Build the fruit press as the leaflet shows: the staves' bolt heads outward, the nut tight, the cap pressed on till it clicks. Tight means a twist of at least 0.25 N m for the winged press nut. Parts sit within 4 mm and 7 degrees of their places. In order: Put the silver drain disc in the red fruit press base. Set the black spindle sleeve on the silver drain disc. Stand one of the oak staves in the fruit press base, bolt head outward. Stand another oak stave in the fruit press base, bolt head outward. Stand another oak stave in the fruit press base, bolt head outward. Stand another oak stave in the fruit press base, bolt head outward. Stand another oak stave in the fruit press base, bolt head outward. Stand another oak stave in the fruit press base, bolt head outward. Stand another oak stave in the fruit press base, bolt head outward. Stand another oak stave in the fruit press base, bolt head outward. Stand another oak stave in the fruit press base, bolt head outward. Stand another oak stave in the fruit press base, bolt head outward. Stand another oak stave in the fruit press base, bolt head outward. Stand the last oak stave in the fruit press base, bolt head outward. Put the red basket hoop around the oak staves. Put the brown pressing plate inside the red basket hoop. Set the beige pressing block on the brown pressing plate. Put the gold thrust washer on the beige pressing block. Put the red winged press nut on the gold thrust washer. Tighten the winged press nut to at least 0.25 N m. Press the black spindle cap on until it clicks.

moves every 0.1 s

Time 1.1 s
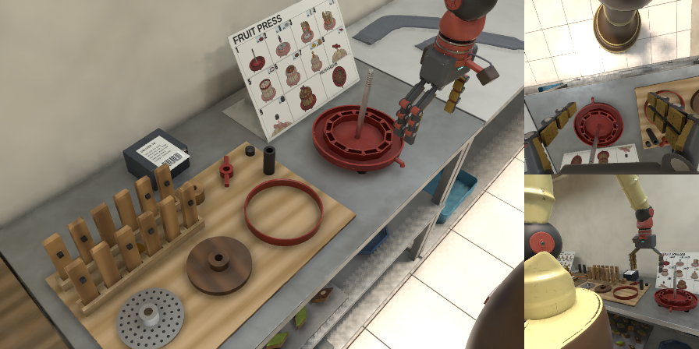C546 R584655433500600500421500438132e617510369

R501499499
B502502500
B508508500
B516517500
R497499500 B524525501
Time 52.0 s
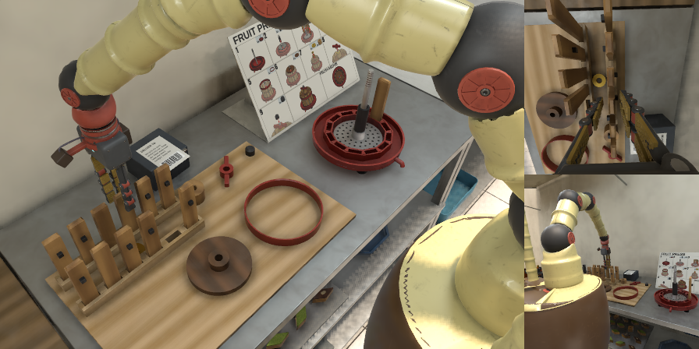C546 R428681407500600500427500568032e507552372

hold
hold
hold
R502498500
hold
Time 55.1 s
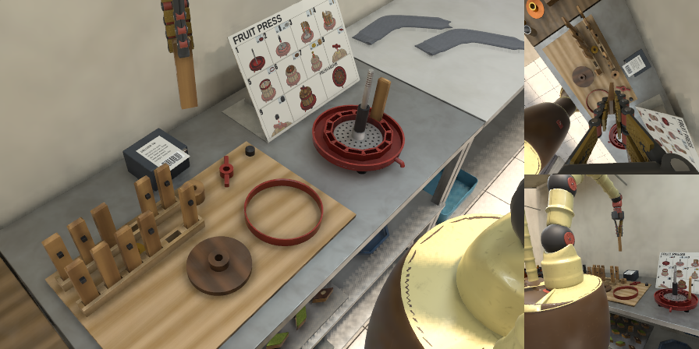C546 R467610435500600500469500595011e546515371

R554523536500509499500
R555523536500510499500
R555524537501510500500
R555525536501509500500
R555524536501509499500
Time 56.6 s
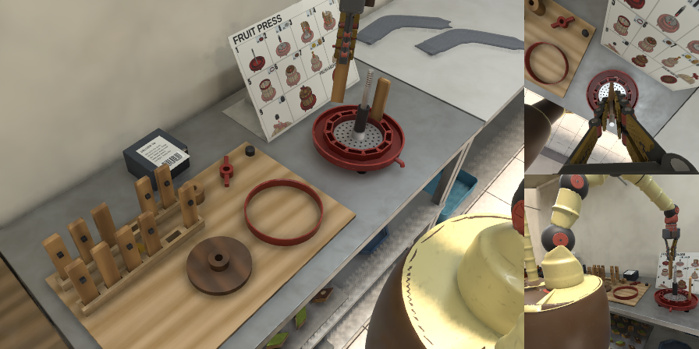C546 R551651493500600499520501598011e574529406

R550524535501505499500
R542525529
R531525521
R517522510
R506517502
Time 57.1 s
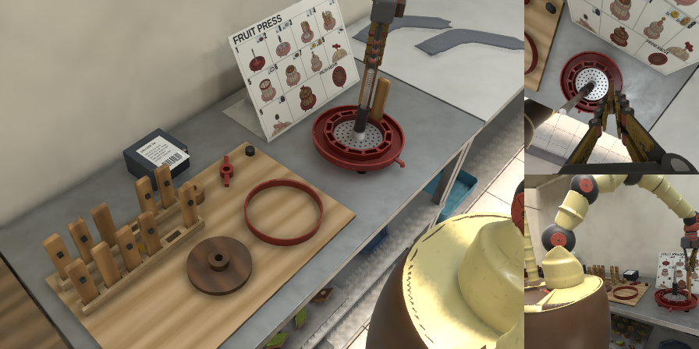C546 R571665507500600499524501597011e581541419

R499509499
R498502499501500500500
R499498499
hold
hold
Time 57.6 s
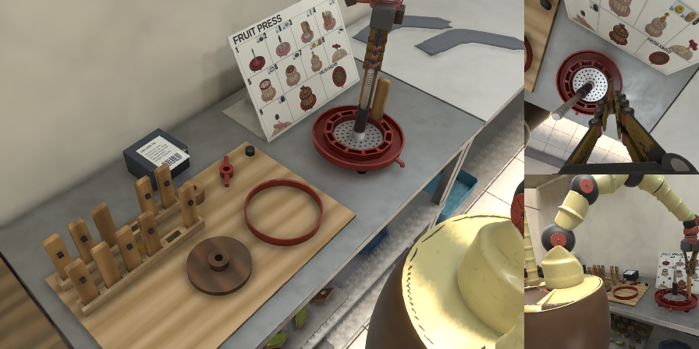C546 R571668507500600500524500597011e581542419

hold
hold
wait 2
R499498498
R498498497
hold
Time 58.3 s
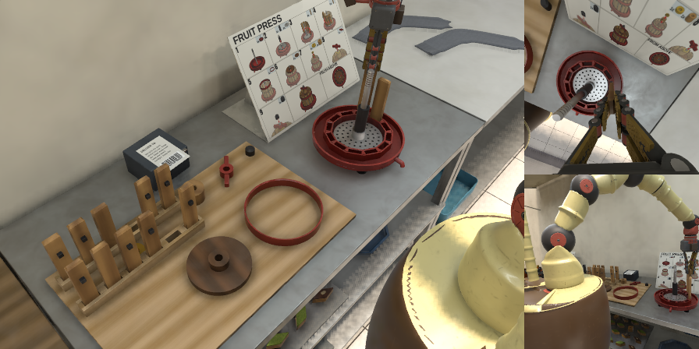C546 R570668507500600500524500597011e581542419

hold
hold
hold
R500500498
R499502498
R499504498
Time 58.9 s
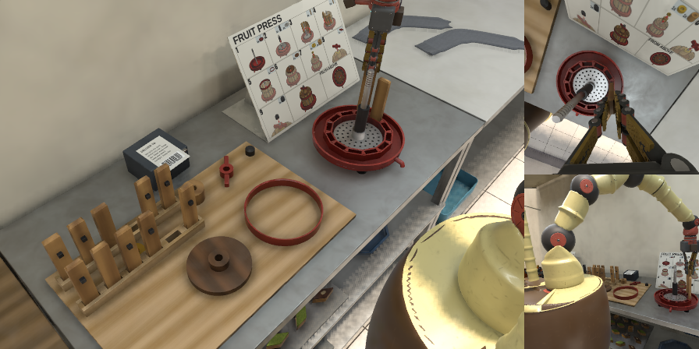C546 R570669507500600500524500597011e581543419

R500503499
R500503498
R500503498
R500504498
R500504498
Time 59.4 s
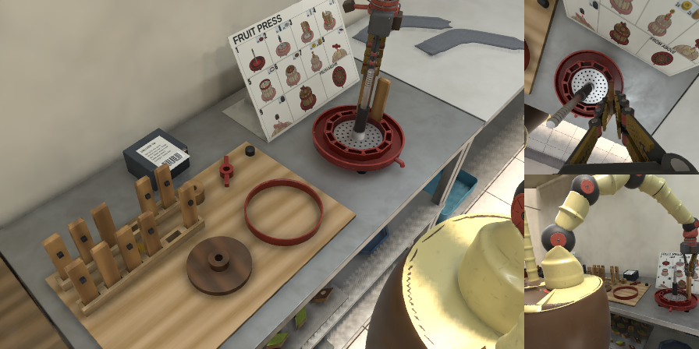C546 R570672507500600500524500597011e581544420

R500504498
R500503498
R500503499
R500503499
R500503498
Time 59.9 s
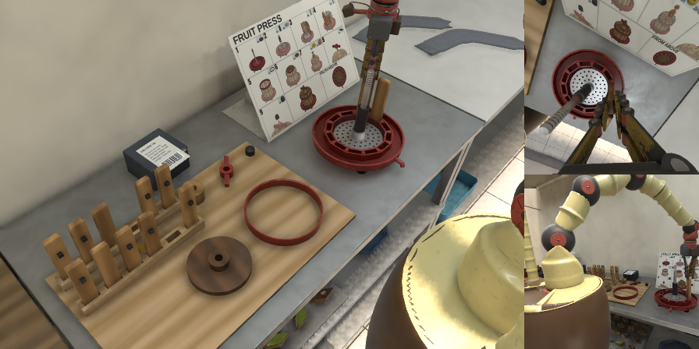C546 R570675507500600500524500597011e581546421

R500503498
R500503498
R500504498
R500503499
R500503499
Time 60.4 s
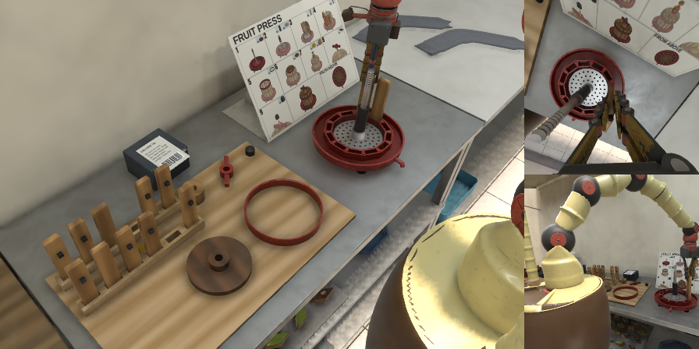C546 R570678507500600500524500597011e581547422

hold
hold
R500498499
hold
hold
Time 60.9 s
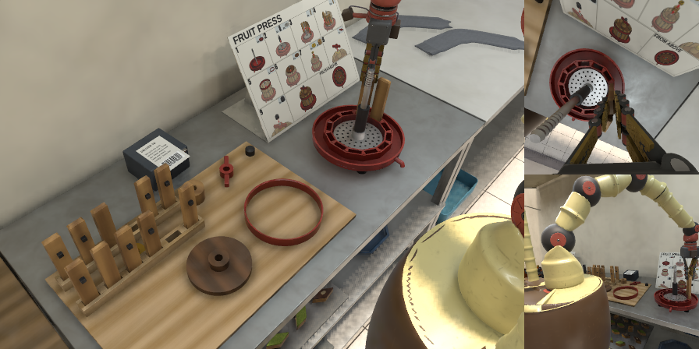C546 R570678507500600499524501597011e581548423

hold
R500498498500500500500
hold
hold
hold
R500498498500500500514
R500498498500500500513
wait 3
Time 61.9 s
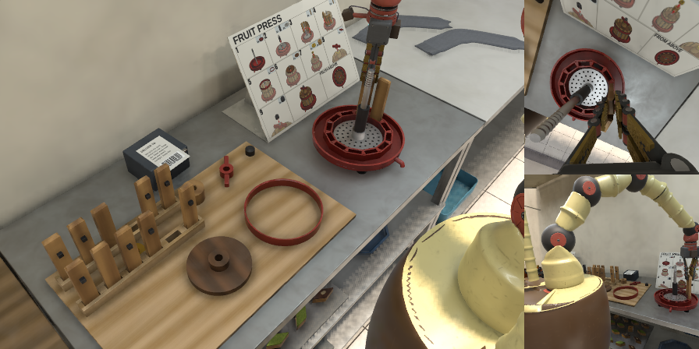C546 R570678507500600499524501597016e581548423

hold
hold
hold
hold
R499494498501500500500
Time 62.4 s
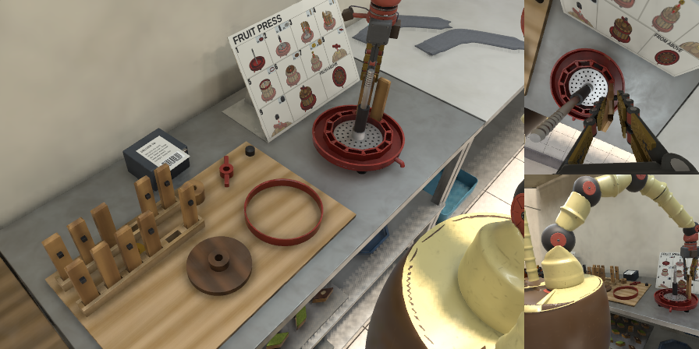C546 R570678507500600499524501597024e581548423

R499489498501500500512
R499475498
R499459498
R495443496500498500500
R489436491500496500500
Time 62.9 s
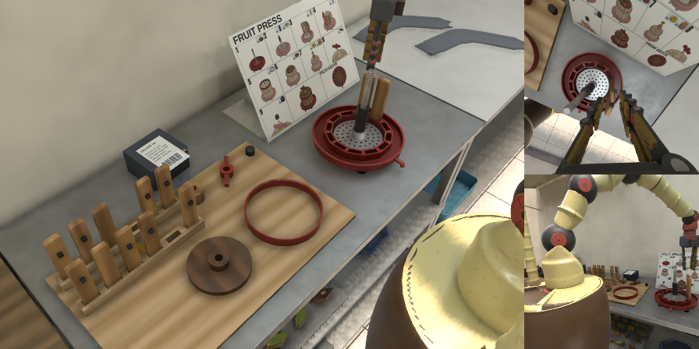C546 R569659506500600500522500597036e581539417

R479443484500494500500
R470457477499493500500
R459476469499491500500
R450491464499489500500
R444500459499488500500
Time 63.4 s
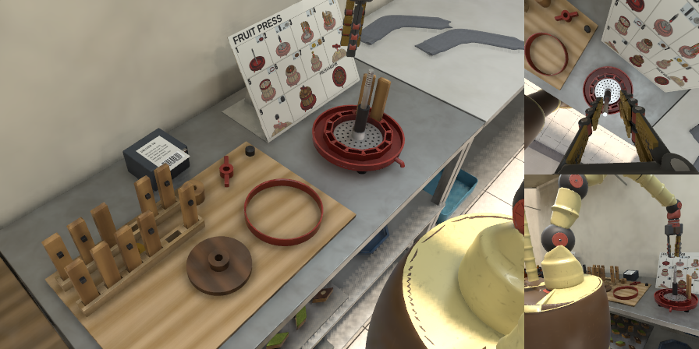C546 R549645492500600500507500600036e574526403

R443502458500488500500
R443503457500488500500
R444503457499487501500
R444503458499487501500
R444503458499488501500
